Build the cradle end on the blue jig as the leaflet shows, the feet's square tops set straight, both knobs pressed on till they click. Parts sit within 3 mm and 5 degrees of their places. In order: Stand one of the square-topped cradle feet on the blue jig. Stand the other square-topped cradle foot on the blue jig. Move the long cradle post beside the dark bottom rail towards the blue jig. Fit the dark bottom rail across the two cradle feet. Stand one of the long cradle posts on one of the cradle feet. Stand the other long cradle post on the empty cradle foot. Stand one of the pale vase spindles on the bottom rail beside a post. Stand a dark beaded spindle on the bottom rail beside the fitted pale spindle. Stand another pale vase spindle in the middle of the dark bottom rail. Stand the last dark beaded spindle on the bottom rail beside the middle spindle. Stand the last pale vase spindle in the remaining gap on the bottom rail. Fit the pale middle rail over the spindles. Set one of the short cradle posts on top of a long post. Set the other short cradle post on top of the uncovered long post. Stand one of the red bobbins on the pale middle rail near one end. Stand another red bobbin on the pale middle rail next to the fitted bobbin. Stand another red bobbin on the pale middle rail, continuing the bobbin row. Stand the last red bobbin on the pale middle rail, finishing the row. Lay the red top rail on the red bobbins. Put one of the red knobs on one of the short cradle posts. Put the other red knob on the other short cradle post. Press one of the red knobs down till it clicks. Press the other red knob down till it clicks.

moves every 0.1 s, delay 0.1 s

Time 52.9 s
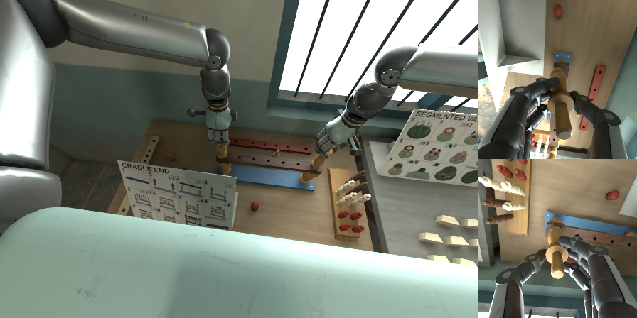C560 R576634335497600499401497487031t500474645i523511646m500523648r477508646e624534285 L483635347498600493513507599025t500527645i523495645m500484647r477495645e423531327 E508560

R500499499t500499500i500501500m500501500r500501500 L500494500m500502499
Ri500503500 L500495499t500499500m500504499
Ri500503500m500502500r500502500 L499498498t500497500
R499499499t500499500i500503500r500502500 Lt500496500m500505499
Rt500497500i500504500m500503500r500505500 Lt500495500
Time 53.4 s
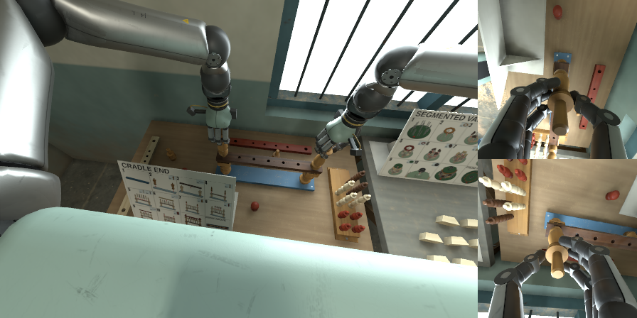C560 R576634335497600499401497487035t500472645i523512646m500525648r477509646e624534285 L483633347498600493513507599025t500527645i523496645m500485647r477495645e423530327 E508560

Rt500494500i500509500m500505499r500510500 Lt500494500
R499497499t500491500i500516501m500507499r500516501 Lt500494499
R499490499t500489500i500519501m500508499r500521501
R499482499i500515501m500507499r500518501
R499474499t500495500m500504499
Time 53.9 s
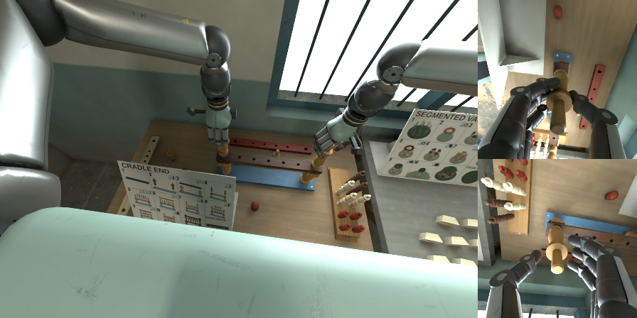C560 R576632335497600499401497487051t500463645i523528647m500532647r477527647e624533285 L483633347498600493513507599023t500525646i523496645m500484647r477495645e423530327 E508560

R499470498500500499500t500499500e496482498
R499473499500500498500t500501500
R499480499500499497500t500502500e493484502
R499489499t500503500e494491503
Re496496503
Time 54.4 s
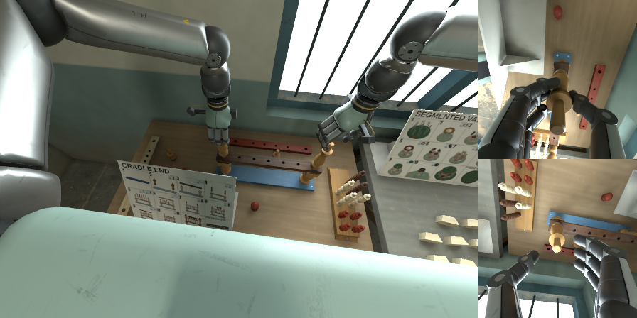C560 R576619335500600500401500486056t500461645i523534647m500535646r477535647e623525283 L483633347498600493513507599023t500525645i523496645m500484647r477495645e423530327 E508560

hold
Rt500501500
hold
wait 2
R499498498 L498498498
hold
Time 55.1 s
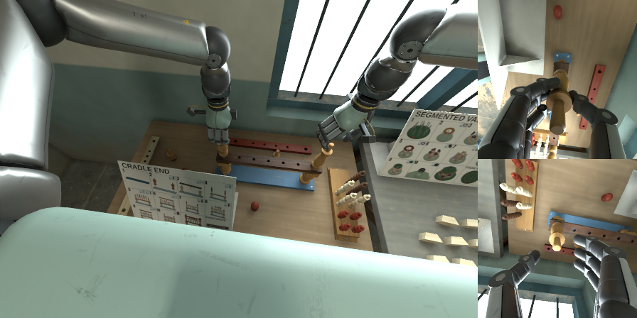C560 R576619335500600500401500486054t500463645i523534647m500535646r477535647e622524283 L483633347498600493513507599023t500525645i523496645m500484647r477495645e423531327 E508560

hold
hold
L501502499501500500500
L501504498
L501506498501500500500
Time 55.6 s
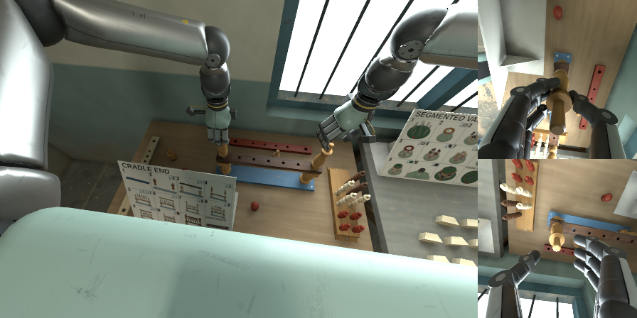C560 R576619335500600500401500486054t500463645i523534647m500535646r477535647e622524283 L483634347498600494513507599023t500525645i523496645m500484647r477495645e422531327 E508560

L500507499
hold
hold
hold
L499505498
